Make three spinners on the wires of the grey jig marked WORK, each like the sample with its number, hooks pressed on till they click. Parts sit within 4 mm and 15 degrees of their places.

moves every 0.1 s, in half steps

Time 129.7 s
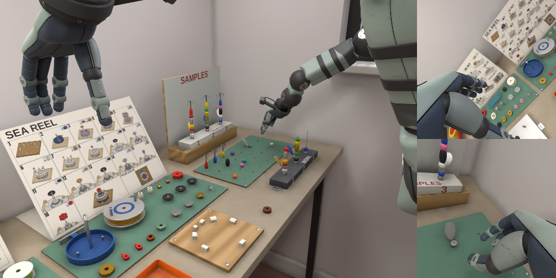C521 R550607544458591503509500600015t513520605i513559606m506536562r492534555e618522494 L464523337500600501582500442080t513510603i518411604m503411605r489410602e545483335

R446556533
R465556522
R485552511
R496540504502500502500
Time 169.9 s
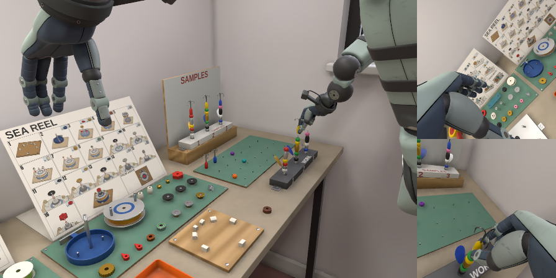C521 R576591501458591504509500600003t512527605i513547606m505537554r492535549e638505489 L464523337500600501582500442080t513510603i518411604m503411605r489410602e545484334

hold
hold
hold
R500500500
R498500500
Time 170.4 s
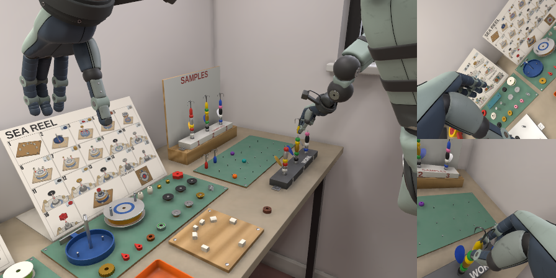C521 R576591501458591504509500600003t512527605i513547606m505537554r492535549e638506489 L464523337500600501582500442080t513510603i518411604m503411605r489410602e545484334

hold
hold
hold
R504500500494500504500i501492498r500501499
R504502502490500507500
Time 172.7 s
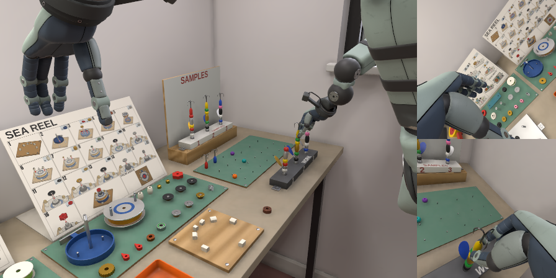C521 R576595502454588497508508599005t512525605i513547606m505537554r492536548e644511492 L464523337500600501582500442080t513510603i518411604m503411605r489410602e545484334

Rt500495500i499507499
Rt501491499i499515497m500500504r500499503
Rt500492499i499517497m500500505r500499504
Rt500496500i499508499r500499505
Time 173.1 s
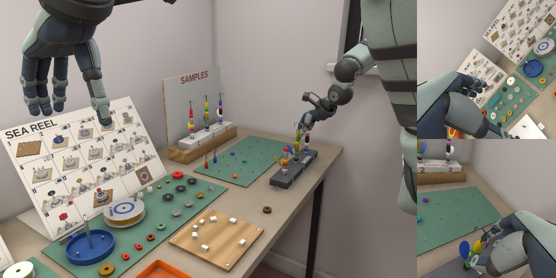C521 R576595501454588497508508599019t513517604i512561604m505537558r492535551e643511492 L464523337500600501582500442080t513510603i518411604m503411605r489410602e545484334

Rt500501500i500501501m500500504r500499504
Ri500496501m500500503r500499504
Rt500503500
hold
Ri500499500m500500501
hold
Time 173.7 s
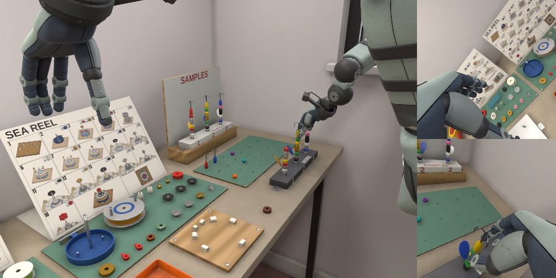C521 R576595501454588497508508599015t513520604i512559605m506537562r492534555e643511492 L464523337500600501582500442080t513510603i518411604m503411605r489410602e545484334

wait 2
R508496500
R520488499
R532476496
R536460496
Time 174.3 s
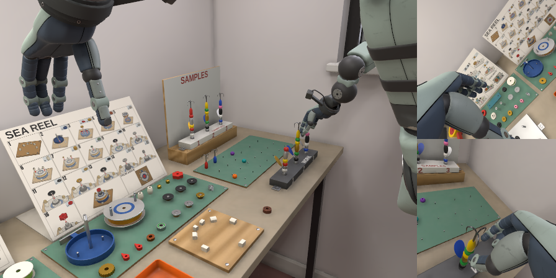C521 R579592501453588497508508599015t513520604i512559605m506537562r492534555e649510492 L464523337500600501582500442080t513510603i518411604m503411605r489410602e545484334

R524446499
R500438500
R470448506502500498500
R444470511
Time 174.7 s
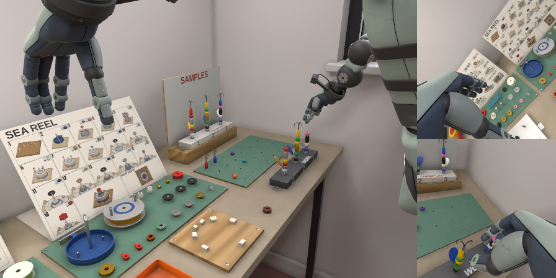C521 R580581502454589497508508599015t513520604i512559605m506537562r492534555e653506488 L464523337500600501582500442080t513510603i518411604m503411605r489410602e545484334

R423494514e422484496
R409518517502500500500e400498499
R403536517504500500500e386508496
R403544517504500498500e386520494
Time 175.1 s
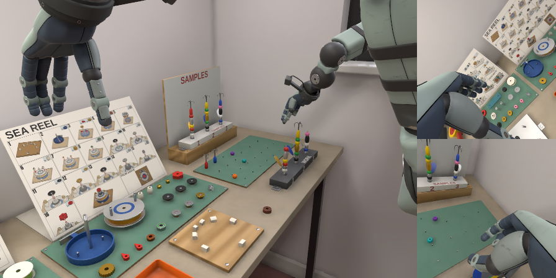C521 R560584505455589498509506599015t513520604i512559605m506537562r492534555e633504487 L464523337500600500582500442080t513510603i518411604m503411605r489410602e545484335

R405548517504500500500
R407554517504500500500
R409558517504500500500
R411560517504500500500
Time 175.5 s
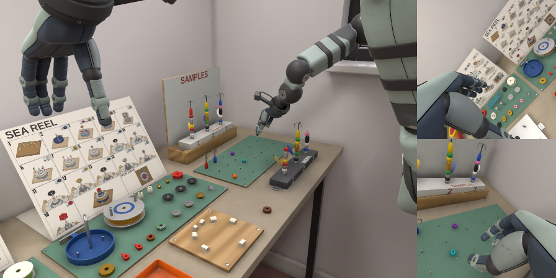C521 R539596509457590500509504600015t513520604i512559605m506537562r492534555e610512485 L464523337500600501582500442080t513510603i518411604m503411605r489410602e545483335

R413562517504500500500
R415562518504500500500
R417562518504500500500
R421562518504500500500
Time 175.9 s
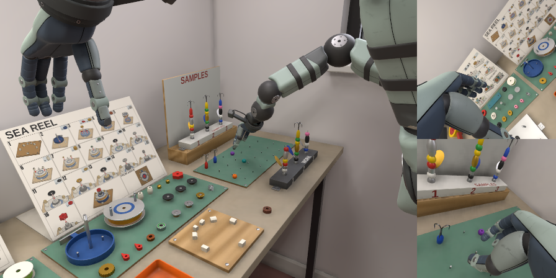C521 R520610513458591502509502600015t513520604i512559605m506537562r492534555e592527478 L464523337500600501582500442080t513510603i518411604m503411605r489410602e545483335

R431558514
R444548511
R460538508
R474526505
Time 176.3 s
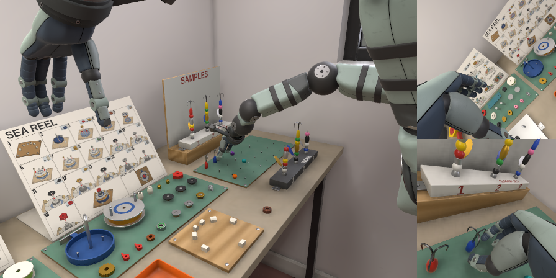C521 R507621515458591503509501600015t513520604i512559605m506537562r492534555e581544469 L463523337500600501582500442080t513510603i518411604m503411605r489410602e545483335

R488514503
R498504500
hold
hold
hold
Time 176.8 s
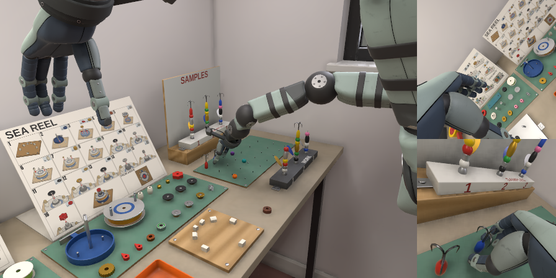C521 R505623515458591503509500600015t513520604i512559605m506537562r492534555e579548467 L464523337500600501582500442080t513510603i518411604m503411605r489410602e545483335

hold
R504496502
R506496502
hold
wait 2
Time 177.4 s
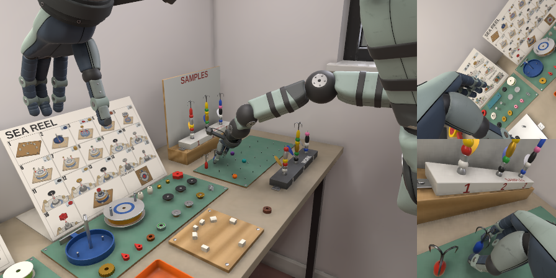C521 R505623515458591503509500600015t513520604i512559605m506537562r492534555e580547467 L464523337500600501582500442080t513510603i518411604m503411605r489410602e545483335

R504502500t500503500i500497500
R504504500t500505500i500495500
hold
R504500500t500504500i501495500
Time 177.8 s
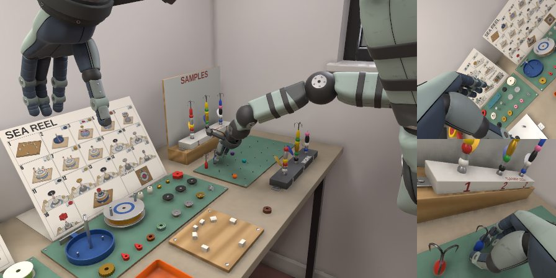C521 R505624516458591503509500600009t513524604i513554605m506537562r492534555e580548467 L464523337500600501582500442080t513510603i518411604m503411605r489410602e545483335

Rt500504500i501495500
Rt500504500i501495500
Rt500504500i500495500
Rt500504500i500495500
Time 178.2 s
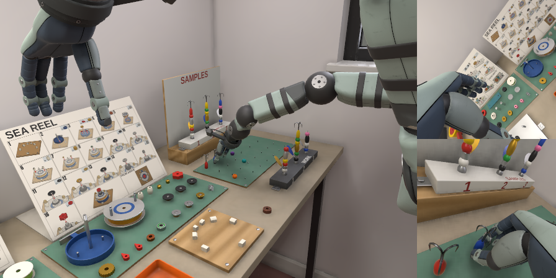C521 R505624515458591503509500600003t513527605i513550606m506537562r492534555e580548467 L464523337500600501582500442080t513510603i518411604m503411605r489410602e545483335

Rt500503499i500497499
Rt500507498i501493497m500500498r500500498
Rm500500497
R504496500t501509498i502492498r500500497
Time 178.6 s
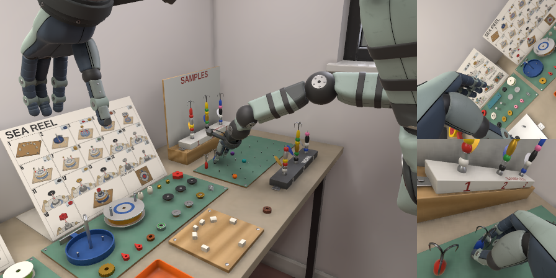C521 R505624515458591503509500600002t512528605i513549605m506537560r492534554e580548467 L464523337500600501582500442080t513510603i518411604m503411605r489410602e545483335

R504488500i501492498m500500497
R504480500m500500497r500500498
R504472500r500500498
R506466500
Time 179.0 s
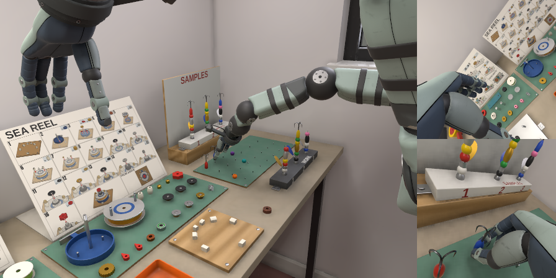C521 R505619515458591503509500600002t513529605i513549606m506537557r492534551e580545468 L464523337500600501582500442080t513510603i518411604m503411605r489410602e545483335

R512456501m500500497r500500498
R526450503
R552448505
R578450506r500501498
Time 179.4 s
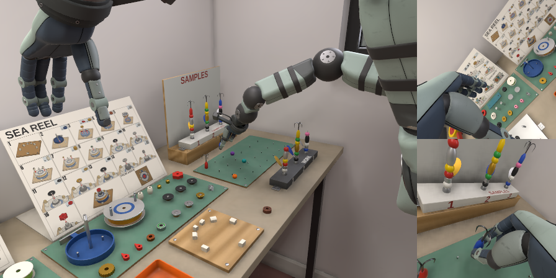C521 R513609516458591504509500600002t513529605i513549606m506537555r492534550e585533473 L463523337500600501582500442080t513510603i518411604m503411605r489410602e545483335

R598456507
R604462507
R608466506
R609470508e592458541
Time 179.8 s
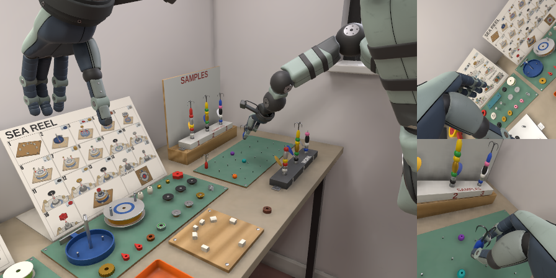C521 R535601518457590504509500600002t513529605i513549606m506537554r492535548e603518484 L464523337500600501582500442080t513510603i518411604m503411605r489410602e545483335

R611472508e596468537
R611474508e600472531
R611474508e604478527
R613478508
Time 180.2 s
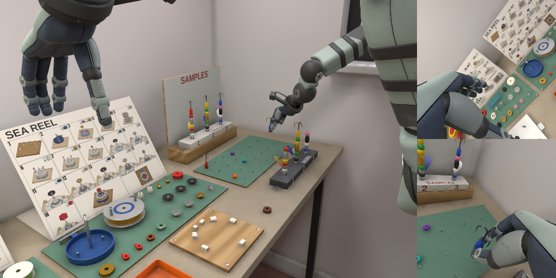C521 R559595519457590504509500600002t513529605i513549606m506537554r492535548e626512491 L464523337500600501581500442080t513510603i518411604m503411605r489410602e545484334

R613480508500500498500
R609480508
R600484507
R590488505
